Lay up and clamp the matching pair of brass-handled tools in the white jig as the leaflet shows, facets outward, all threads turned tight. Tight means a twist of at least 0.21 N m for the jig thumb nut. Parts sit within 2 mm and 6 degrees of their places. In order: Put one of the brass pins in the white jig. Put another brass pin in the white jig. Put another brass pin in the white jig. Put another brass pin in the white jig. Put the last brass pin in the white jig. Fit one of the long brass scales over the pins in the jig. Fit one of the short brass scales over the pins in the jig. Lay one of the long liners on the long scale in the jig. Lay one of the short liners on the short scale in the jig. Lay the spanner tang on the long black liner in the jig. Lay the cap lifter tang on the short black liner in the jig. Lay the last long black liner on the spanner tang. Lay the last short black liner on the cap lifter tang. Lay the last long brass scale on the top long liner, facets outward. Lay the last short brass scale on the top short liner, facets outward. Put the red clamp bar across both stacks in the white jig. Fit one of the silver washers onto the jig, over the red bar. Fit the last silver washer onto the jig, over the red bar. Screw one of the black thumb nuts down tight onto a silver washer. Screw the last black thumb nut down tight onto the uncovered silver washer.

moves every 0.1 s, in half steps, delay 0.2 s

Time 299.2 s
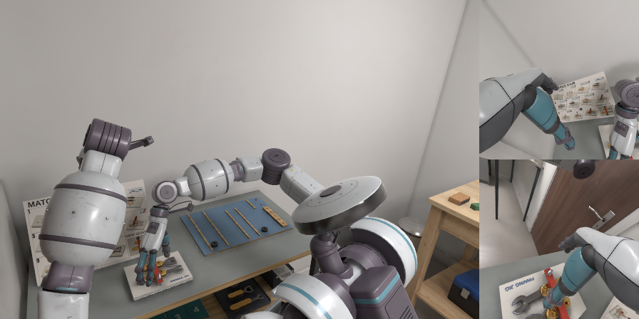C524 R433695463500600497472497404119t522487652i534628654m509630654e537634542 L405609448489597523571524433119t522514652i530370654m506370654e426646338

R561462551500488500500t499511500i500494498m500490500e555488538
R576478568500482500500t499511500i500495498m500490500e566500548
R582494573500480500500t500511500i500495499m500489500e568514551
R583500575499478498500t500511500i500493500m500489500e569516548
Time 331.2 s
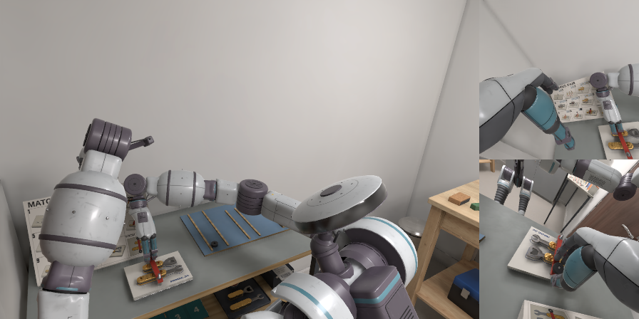C524 R419702490500600500535500406036t521530653i534586655m509586654e515660523 L405609448489597523571524433119t522514652i530370654m506370654e426646338

Rt500505500i500494500m500495500
R501498502500502500500i500494500m500495500e505486504
Rt500504500i500494500m500495500e505486504
R500500500500504500500t500499500i500494500m500495500
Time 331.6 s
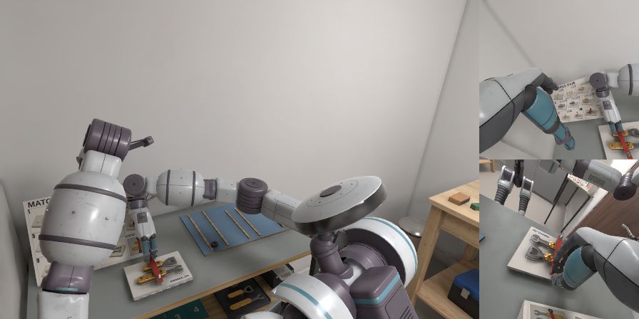C524 R419702490500600500534500406027t521534653i534580655m509581654e515658524 L405609448489597523571524433119t522514652i530370654m506370654e426646338

R499502498500506500500i500499500m500495500
R500500500500520500500t500504499i499497499m500499499e517496523
R498502501500538500500t501512498i499494498m500497498
R499500503498562501500t501518496i499491497m500494497
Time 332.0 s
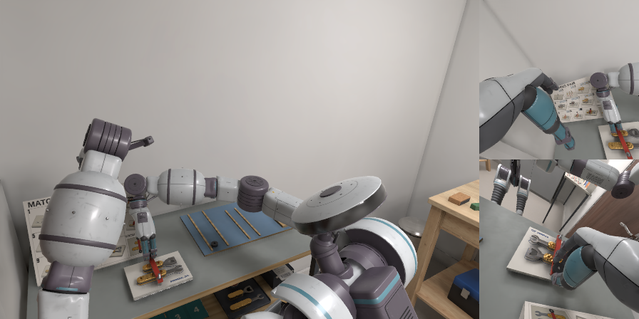C524 R419702489500600501527500404023t521533653i534577655m509577655e517656526 L405609448489597523571524433119t522514652i530370654m506370654e426646338

R499500503499584503500t502516496
R499500503499596503500t502517496i498489497m500493498
R498498501498598504500t503516496e586468575
R498498501498592504500
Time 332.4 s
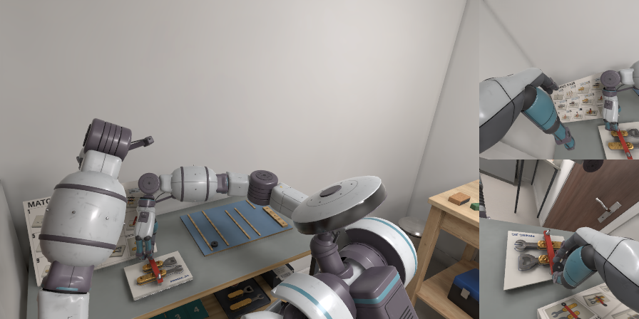C524 R419702490501600502473502404019t521537653i535576655m509576654e530655541 L405609448489597523571524433119t522514652i530370654m506370654e426646338

R500498500498584504500e564428537
R498498501498578504500
R498498501499572503500
R500498500499566503500e525400484
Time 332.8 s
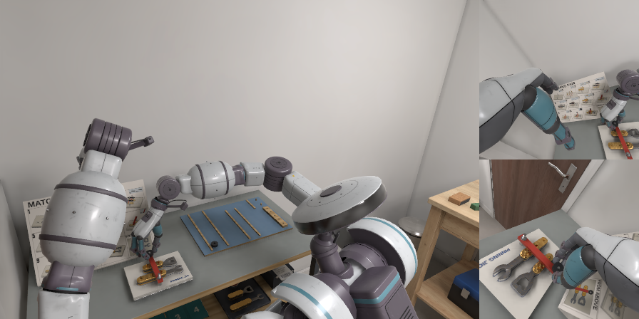C524 R419702490501600501421501439019t521536653i534576655m509575654e543641549 L405609448489597523571524433119t522514652i530370654m506370654e426646339

R500498500499564503500
R497498499499562503500e503394453
R498498501500562500500e493418452
R498498501500564500500e489464471
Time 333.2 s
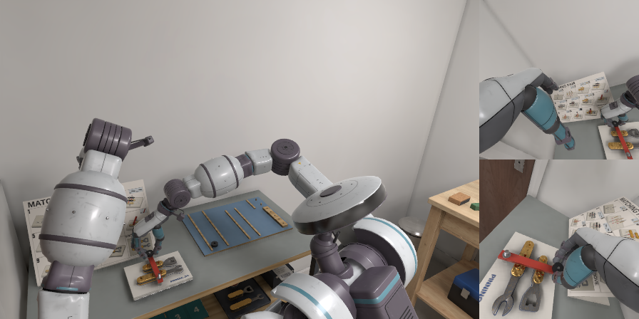C524 R420702490500600500402500482019t520536653i534575655m509575654e546620543 L405609448489597523571524433119t522514652i530370654m506370654e426646338

R498500501501570502500e479510490
R498500501501578502500t504518495e469544501
R498500501500588500500e453544485
R498500501500596500500
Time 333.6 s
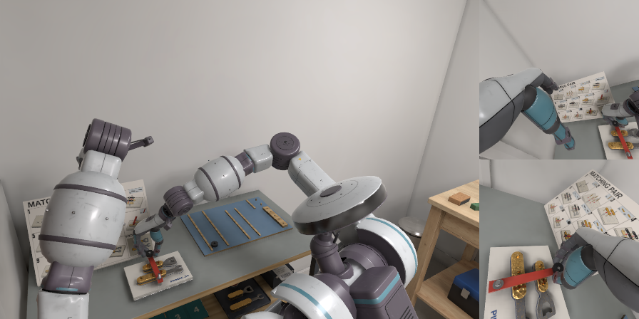C524 R420703490500600500405500531019t520536653i534575655m509575654e542620540 L405609448489597523571524433119t522514652i530370654m506370654e426646338

R498500501502600499500e430508438
R498500501503602498500e425520434
R498500501503604498500e420564445
R498500501502604499500t506518495i498491497m499495498e419596452
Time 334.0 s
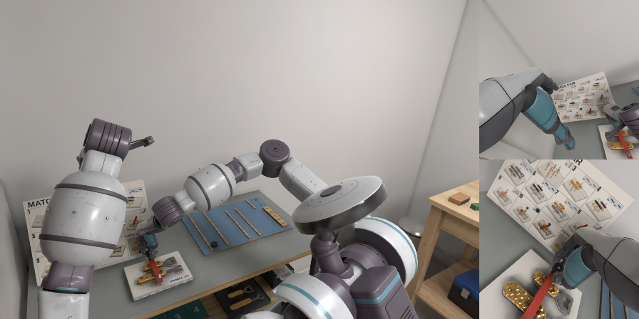C524 R420703490499600499448501586019t520536653i534575655m509575654e530624530 L405609448489597523571524433119t522514652i530370654m506370654e426646338

R501502502501598497500
R500502500502582496500
R500500500502560496500
R500500500501532497500
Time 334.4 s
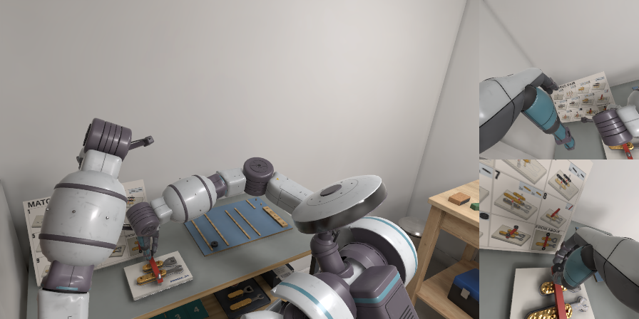C524 R420703490499600500514500599019t520535653i534574655m508575654e516639520 L405609448489597523571524433119t522514652i530370654m506370654e426645338

hold
hold
hold
Rt504513497i499494498m500497499
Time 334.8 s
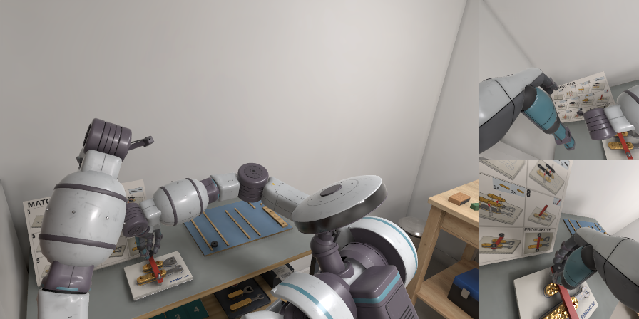C524 R420702490499600500528500596019t520536653i534575655m508575654e513640517 L405609448489597523571524433119t522514652i530370654m506370654e426645338

Rt501504499i500498499m500499499
R499500503499498498500t500499500i500501500m500501500
R499500503499496498500
R501500502499488498500t501500500i500501500m500501500
R500502500499474498500t501500500i500501500m500501500
R500502500499450498500t501497500i500503500m500504500
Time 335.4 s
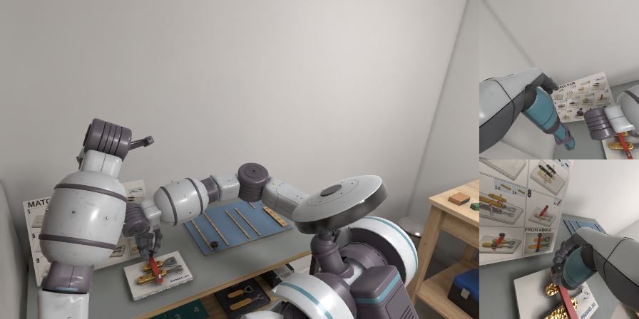C524 R420702490499600500525500597023t519533653i534576655m508576654e514640517 L405609448489597523571524433119t522514652i530370654m506370654e426646338

R501500502500428500500t501494500i500509500m500509500
R501500502500410500500t501493500m501509500e558482568
R503500501499398498500t501498500m501505500
R503500501499394498500t500501500i499502500e577500584
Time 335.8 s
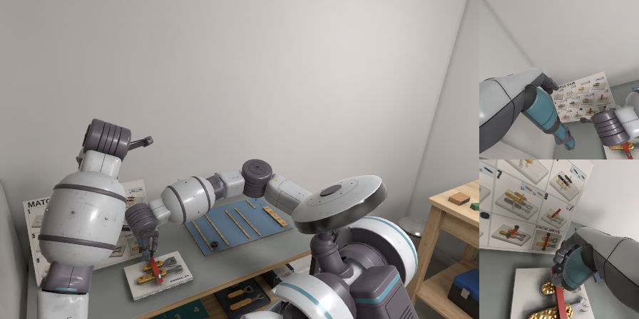C524 R419703490500600501485499599033t521529653i534582655m508583654e522637527 L405609448489597523571524433119t522514652i530370654m506370654e426646338

R501498502498392501500t500503500
R502500499497394499500e576528577
R503502501497398499500e566524562
R500500500496408500500e556516547
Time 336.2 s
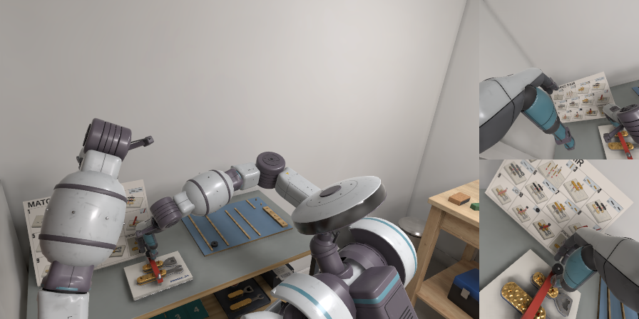C524 R420702490501600502420499560037t521529653i533586655m509586654e537639543 L405609448489597523571524433119t522514652i530370654m506370654e426646338

R500500500496418500500e543496530 Le499498503
R500500500497424502500e529496519
R498498501498428501500
R498498501497430499500
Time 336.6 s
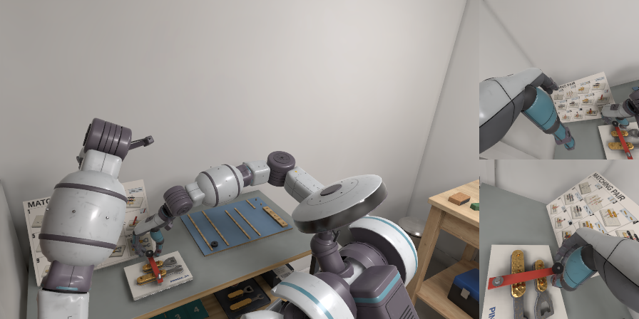C524 R420702490500600502400500500036t521530653i533586655m509586654e545639550 L405609448489597523571524433119t522514652i530370654m506370654e426646338

R498502501496430498500
R498504501496428498500e480568499
R499502498499426498500
R501500497499426498500
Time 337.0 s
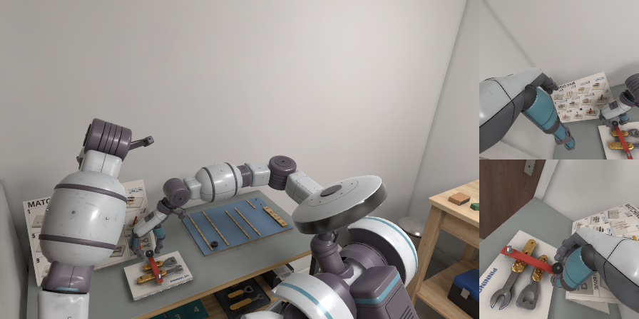C524 R419702490500600501413500450036t521530653i533586655m509586654e544651551 L405609448489597523571524433119t522514652i530370654m506370654e426646338

R501502497499418498500
R499502498498410497500e431542444
R499502498500402496500
R501502497500396496500e406508406
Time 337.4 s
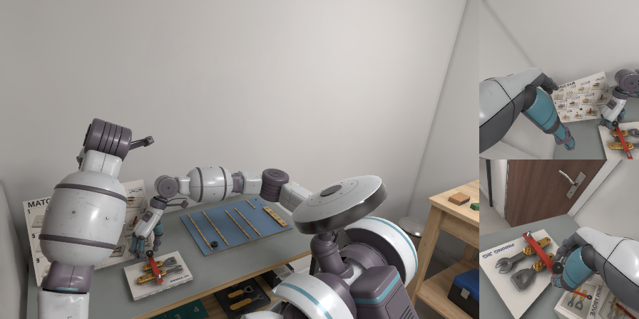C524 R419702490499600501454500411036t521530653i533586655m509586654e533663544 L405609448489597523571524433119t522514652i530370654m506370654e426646338

R501502494500408496500e416482406
R501498494501428497500e439460423
R502496496501456497500
R502498499e484484475
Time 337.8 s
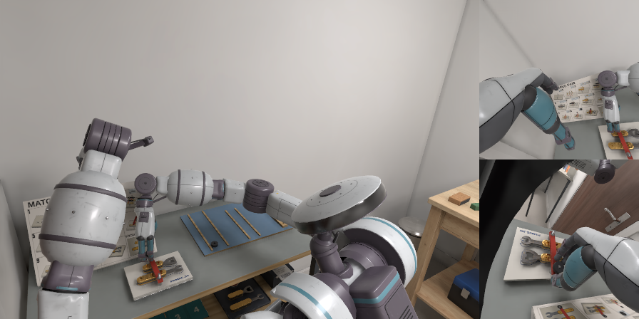C524 R419702490499600500519500402036t521530653i533586655m509586654e518660528 L405609448489597523571524433119t522514652i530370654m506370654e426646338

hold
R501500502502498499500
R502500499500498500500
Rt500501500i500499500
